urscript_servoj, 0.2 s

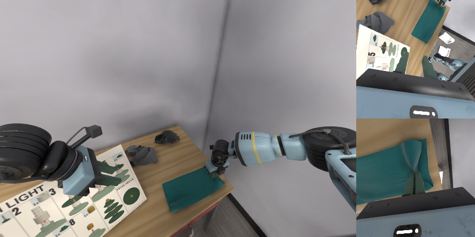R joints 93 38 -119 92 -98 57 43, 452 -236 828, 1 0 -100, 26 -97 0, 2. L joints 133 62 -115 143 -89 55 26, 324 163 1114, 27 -40 -88, -82 -57 1, 36. Torso joints 509. Base. Head -6 34. Camera 112 -9 1452, 82 -8 -57, -10 -100 0
servoj([1.6300, 0.6631, -2.0827, 1.6057, -1.7047, 0.9931, 0.7461]) # right
rq_move(250) # right
servoj([2.3209, 1.0869, -2.0142, 2.4987, -1.5555, 0.9541, 0.4520]) # left
rq_move(172) # left
set_torso([0.509])
set_base([0.000, 0.000, 0.0000])
set_head([-0.0987, 0.6010])

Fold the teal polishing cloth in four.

servoj([1.6191, 0.6602, -2.0863, 1.5902, -1.7111, 0.9891, 0.7397]) # right
rq_move(208) # right
